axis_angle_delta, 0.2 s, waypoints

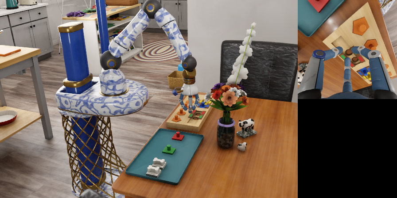R 458 82 833, 0 1 -100, -39 92 1, 28, tips 0 -22 146, 19 11 146, -19 11 146. Base. Camera 943 -1432 1604, -39 83 -41, 91 40 -6

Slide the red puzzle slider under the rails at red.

position: -0.6 -6.4 -0.1; rotation: -0.06 -0.04 -1.00 4.5; gripper: 2.8; thumb: 0.0 0.1 0.0; index: 0.0 0.0 0.0; middle: 0.0 0.0 0.0
base: 0.0 0.0 0.0
